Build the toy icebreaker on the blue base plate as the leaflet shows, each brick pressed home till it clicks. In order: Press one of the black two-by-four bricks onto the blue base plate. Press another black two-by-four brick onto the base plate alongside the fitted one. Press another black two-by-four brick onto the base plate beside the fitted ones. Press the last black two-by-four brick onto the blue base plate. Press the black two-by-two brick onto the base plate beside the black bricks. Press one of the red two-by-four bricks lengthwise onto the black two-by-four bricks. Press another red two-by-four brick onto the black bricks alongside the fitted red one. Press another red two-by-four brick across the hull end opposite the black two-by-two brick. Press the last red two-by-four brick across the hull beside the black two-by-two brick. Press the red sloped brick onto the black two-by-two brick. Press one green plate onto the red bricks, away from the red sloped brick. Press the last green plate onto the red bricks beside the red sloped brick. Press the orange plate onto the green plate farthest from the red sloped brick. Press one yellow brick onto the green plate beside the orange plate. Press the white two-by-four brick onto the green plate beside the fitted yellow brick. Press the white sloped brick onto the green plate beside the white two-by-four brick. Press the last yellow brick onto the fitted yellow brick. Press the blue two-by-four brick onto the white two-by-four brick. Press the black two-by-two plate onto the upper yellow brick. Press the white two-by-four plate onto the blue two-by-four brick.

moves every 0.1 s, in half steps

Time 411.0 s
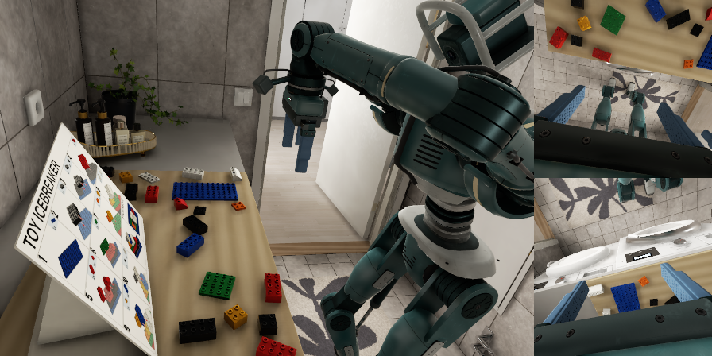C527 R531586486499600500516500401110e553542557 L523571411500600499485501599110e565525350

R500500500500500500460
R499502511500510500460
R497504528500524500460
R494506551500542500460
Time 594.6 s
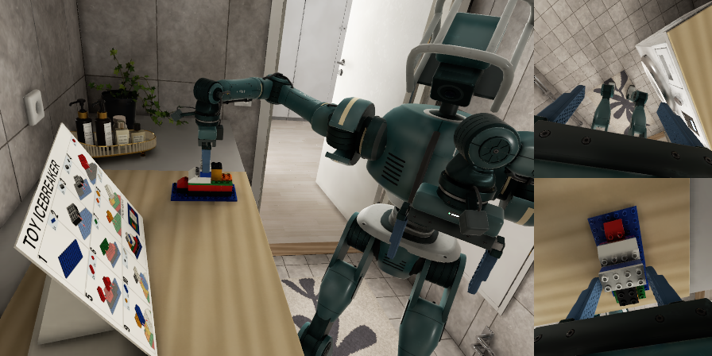C527 R470615483500600500482500598071e517567542 L576589357500600500416500555110e650544347

hold
hold
R502496499
R503478497
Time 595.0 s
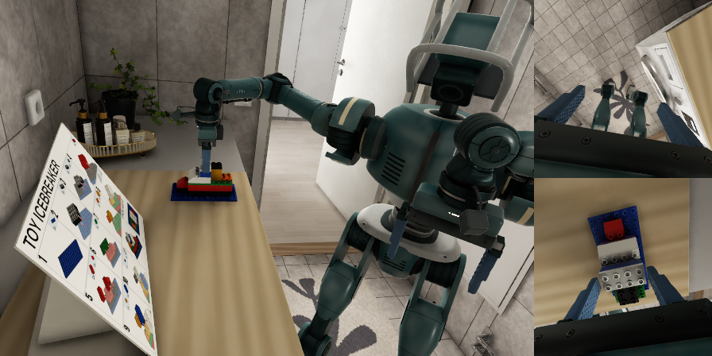C527 R470614483500600500482500598071e517567541 L576589357500600500416500555110e650544347

R508456491
R519444468
R535442446
R547452427
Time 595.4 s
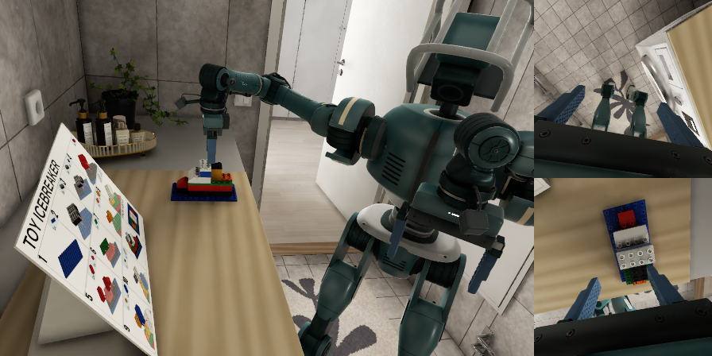C527 R475603475500600500482500598071e514567539 L576589357500600500416501555110e650544347

R555466418
R557476413
R559482413
R557486413
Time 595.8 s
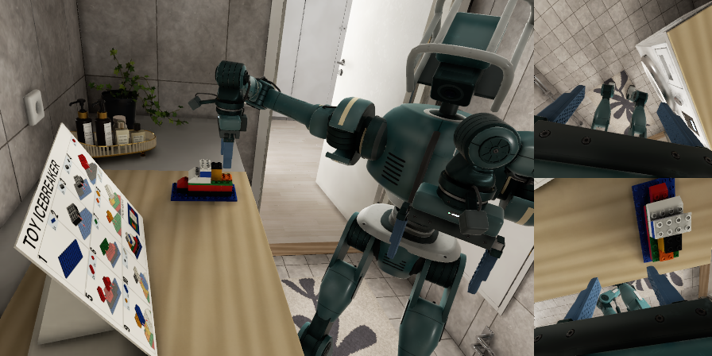C527 R488598458500600501482499598071e503569529 L576589357500600500416501555110e650544347

R557488413
R557492413
R557494413
R553496419e461508408 Le498500501
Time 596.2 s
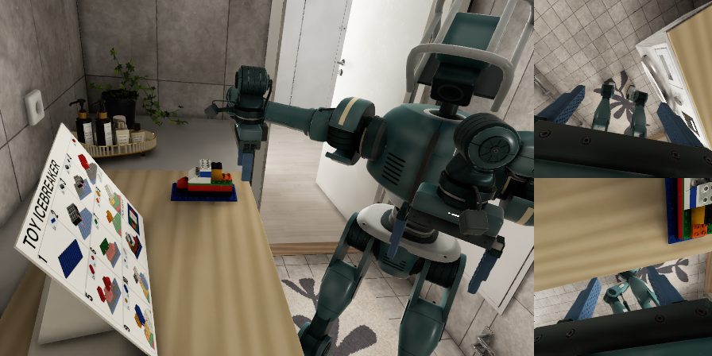C527 R499596442500600501482499598071e492574509 L576589357500600499416501555110e650544347

R548496429e473498418
R541498440e481496430
R532500451e487498448
R518502473e494494470
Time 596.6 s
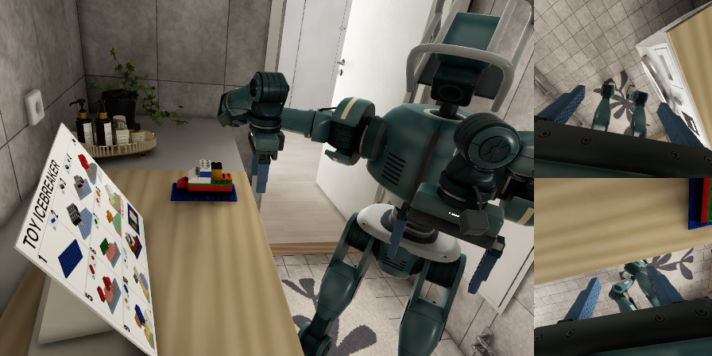C527 R508596430500600501482499598071e487574494 L576589357500600500416501555110e650544347

R507500489
hold
hold
hold
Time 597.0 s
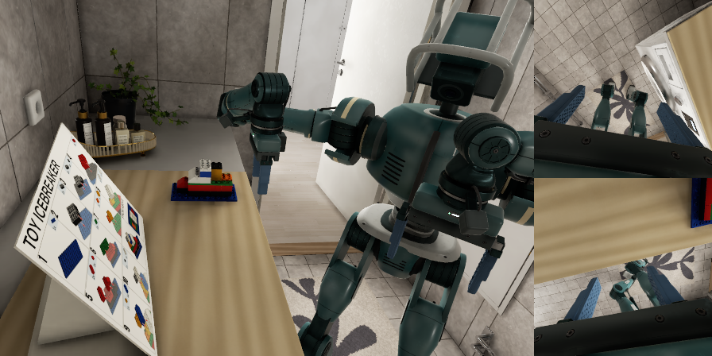C527 R509596428500600500482500598071e487573493 L576589357500600500416500555110e650544347

hold
hold
hold
hold
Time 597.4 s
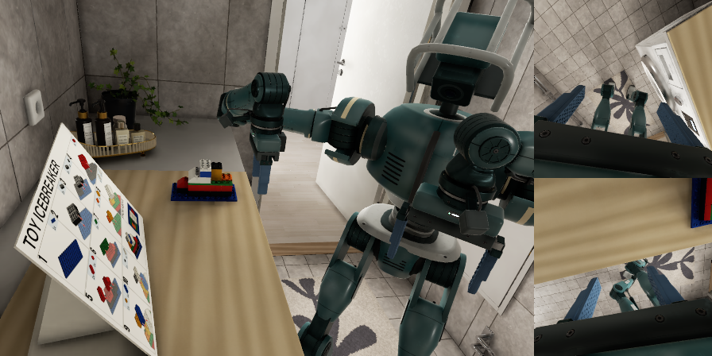C527 R509596428500600500482500598071e487573493 L576589357500600500416500555110e650544347

done
